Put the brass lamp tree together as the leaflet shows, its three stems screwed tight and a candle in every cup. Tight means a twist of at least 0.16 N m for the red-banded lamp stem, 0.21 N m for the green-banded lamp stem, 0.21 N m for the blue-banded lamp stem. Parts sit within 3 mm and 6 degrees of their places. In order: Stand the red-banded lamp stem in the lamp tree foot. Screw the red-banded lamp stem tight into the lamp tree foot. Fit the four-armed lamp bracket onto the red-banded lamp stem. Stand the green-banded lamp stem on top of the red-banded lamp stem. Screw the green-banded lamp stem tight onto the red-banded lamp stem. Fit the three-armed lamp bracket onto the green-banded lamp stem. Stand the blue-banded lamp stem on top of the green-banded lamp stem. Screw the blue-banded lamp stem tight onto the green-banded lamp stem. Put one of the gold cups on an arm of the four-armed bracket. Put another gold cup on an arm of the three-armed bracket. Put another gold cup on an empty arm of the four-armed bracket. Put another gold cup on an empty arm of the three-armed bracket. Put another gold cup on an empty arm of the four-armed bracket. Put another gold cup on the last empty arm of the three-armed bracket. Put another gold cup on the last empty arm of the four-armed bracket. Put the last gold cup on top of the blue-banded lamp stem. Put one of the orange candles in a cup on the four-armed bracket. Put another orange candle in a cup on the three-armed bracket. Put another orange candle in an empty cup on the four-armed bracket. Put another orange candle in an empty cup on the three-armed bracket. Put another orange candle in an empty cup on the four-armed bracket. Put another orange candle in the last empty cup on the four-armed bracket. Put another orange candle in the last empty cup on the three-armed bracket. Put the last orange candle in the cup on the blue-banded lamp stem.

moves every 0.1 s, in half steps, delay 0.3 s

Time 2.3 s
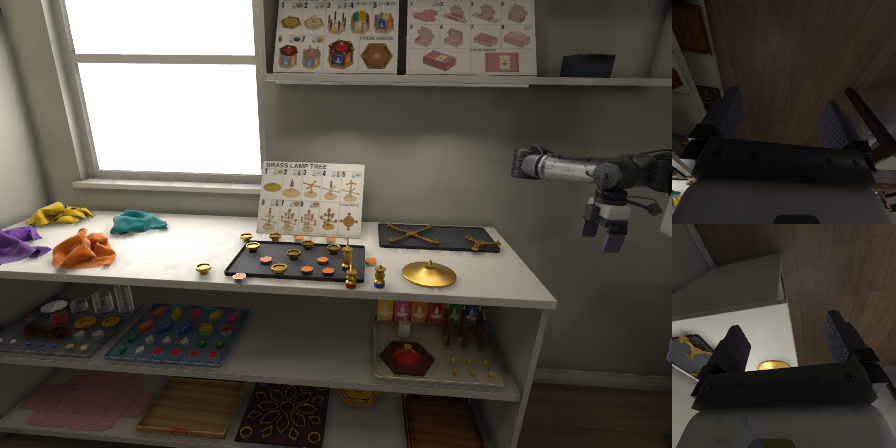C520 R675593482500600500493500400094e660556562 L643602365500600500493500400094e712558321

R500494500e500494500 L500494500e500494500
R500484500e500484500 L500484500e500482500
R500472500e500472500 L498472499e500470500
R500462500e500462500 L498462499e500462500
R500452500e500454500 L500452500e500456500
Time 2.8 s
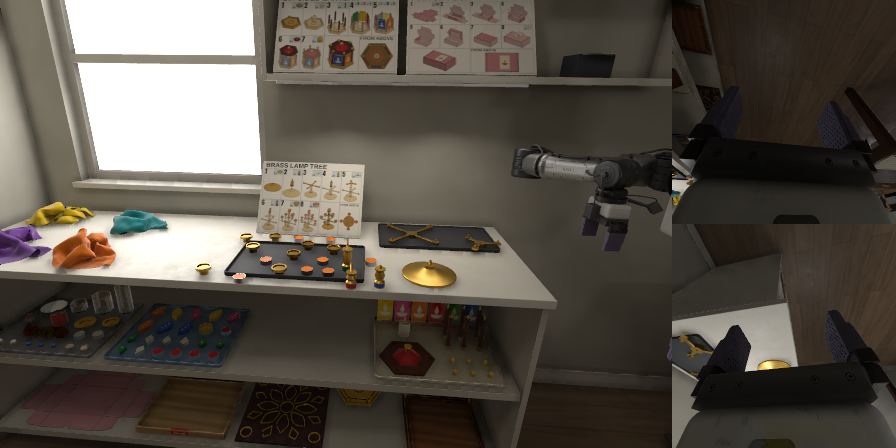C520 R675591483500600500493500400094e660555562 L643600365500600500493500400094e711556321

R500444500e500448500 L500444500e500454500
R500446500e500450500 L500446500e500454500
R500452500e500452500 L500452500e500454500
R500456500e500454500 L500456500e500454500
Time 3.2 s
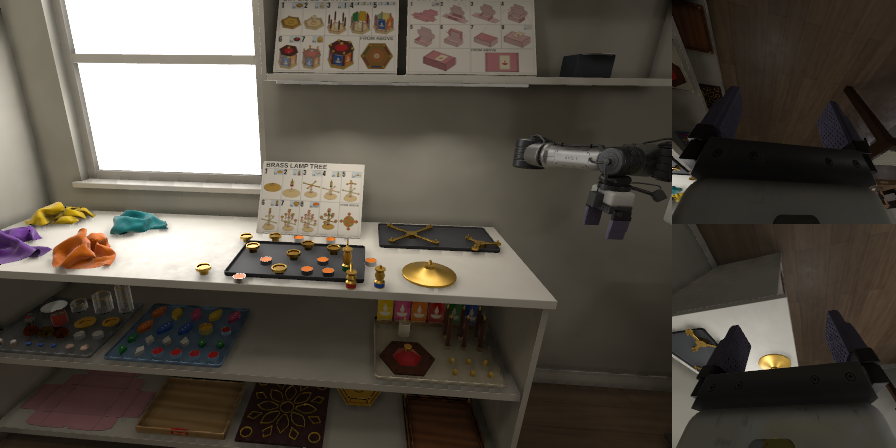C520 R675582483500600500493500400094e660545562 L643590365500600500493500400094e711547321

R500456500e500456500 L500456500e500454500
R500454500e500454500 L500454500e500454500
R500454500e500454500 L500452500e500454500
R500454500e500454500 L500454500e500454500
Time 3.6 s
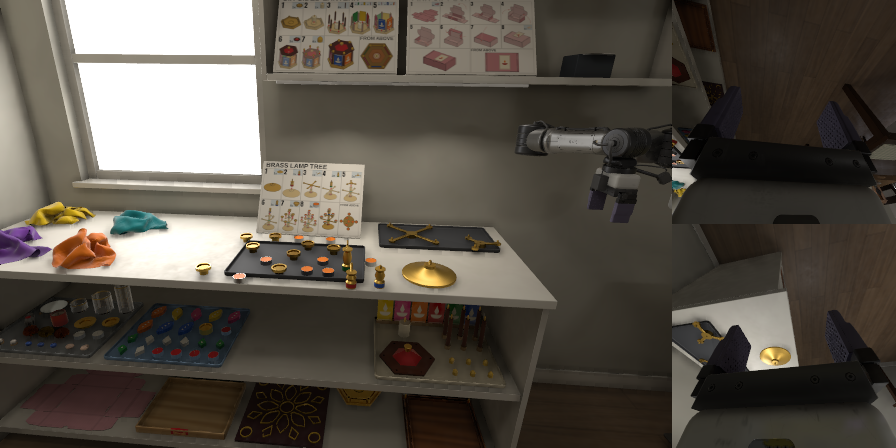C520 R675570483500600500493500400094e660535562 L643579365500600500493500400094e711537321

R500456500e500456500 L500456500e500454500
R500456500e500454500 L500456500e500454500
R500454500e500454500 L500454500e500454500
R500454500e500454500 L500454500e500454500
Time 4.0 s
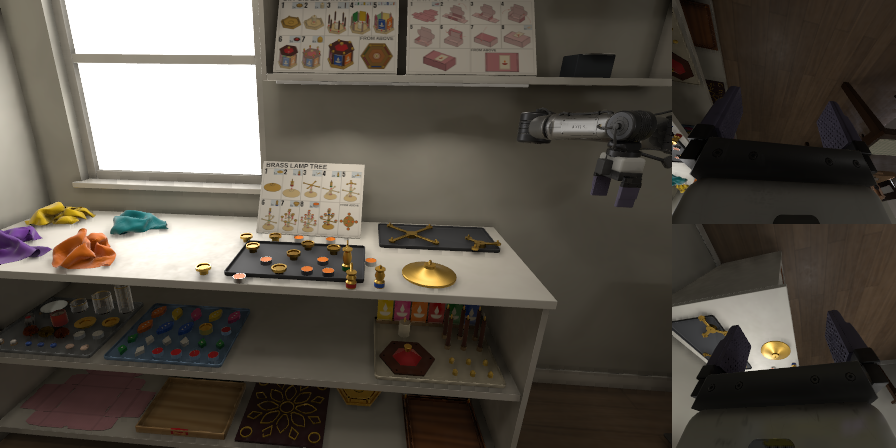C520 R675561483500600500493500400094e660525562 L643569365500600500493500400094e711527321

R500454500e500454500 L500454500e500454500
R500456500e500456500 L500456500e500454500
R500456500e500456500 L500458500e500454500
R500464500e500460500 L500464500e500456500
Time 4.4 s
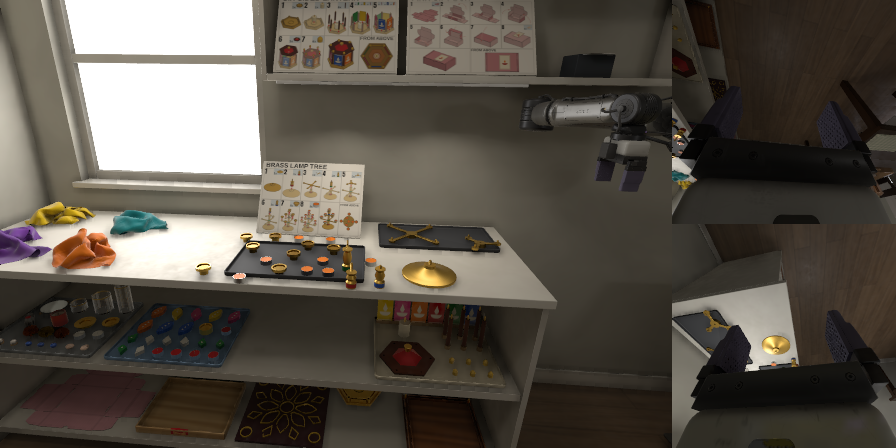C520 R675552483500600500493500400094e660515562 L643561365500600500493500400094e711518321

R500474500e500468500 L500472500e500462500
R500484500 L500482500e500478500
hold
hold
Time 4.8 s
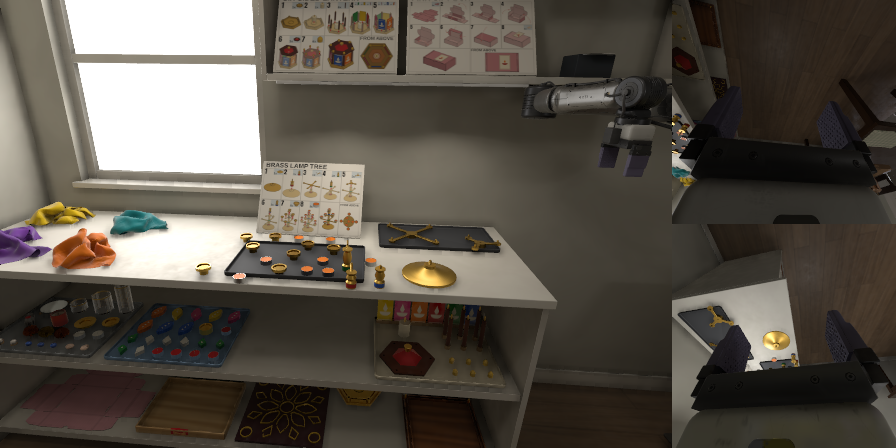C520 R675544483500600500493500400094e660507562 L643553365500600500493500400094e711508321

hold
hold
hold
hold
B501500497
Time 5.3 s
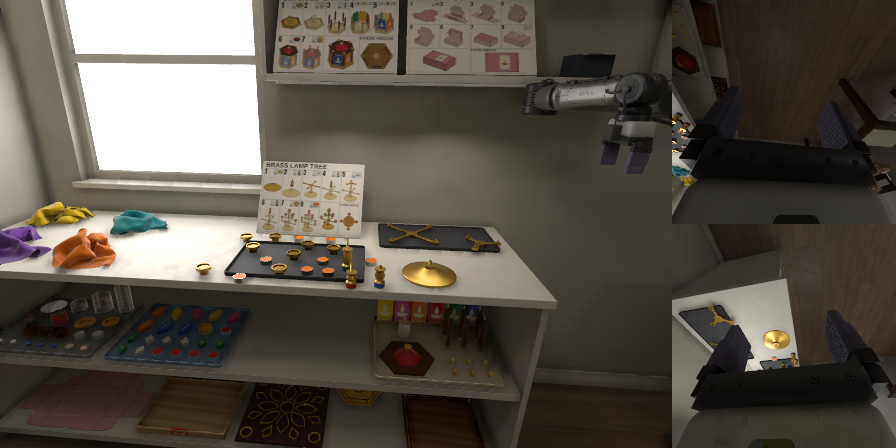C520 R675543483500600500493500400094e660506562 L643552365500600500493500400094e711508321

B501500494
B502500491
B503500488
B503500486
B504500484
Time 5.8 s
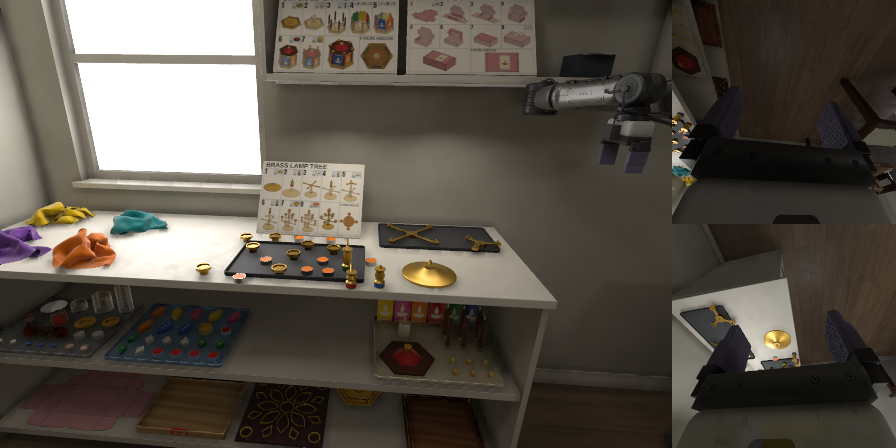C520 R675543484500600500491500400094e661506564 L641552368500600500491500400094e709507321

B504500484
B504500484
B503500485
B503500487
